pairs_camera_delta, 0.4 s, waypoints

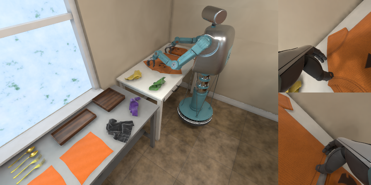R 416 -571 2063, 5 76 65, -79 -37 48, 50, tips 15 15 124, 21 79 125, 4 80 125. L 152 -338 1807, 5 76 65, 79 36 -49, 48, tips 15 -16 124, 21 -79 125, 4 -79 125. Base. Camera 1759, -4 -76 -65

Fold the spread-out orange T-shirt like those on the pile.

R: position x=+0 y=+1 z=+2 grip=+1 thumb thumb_x=+0 thumb_y=-1 thumb_z=+0 index index_x=+0 index_y=+0 index_z=+0 middle middle_x=+0 middle_y=+0 middle_z=+0 | L: position x=+0 y=+0 z=+3 rotation rx=+0.1 ry=-0.1 rz=+0.1 grip=+1 thumb thumb_x=+0 thumb_y=+1 thumb_z=+0 index index_x=+0 index_y=-1 index_z=+0 middle middle_x=+0 middle_y=+0 middle_z=+0
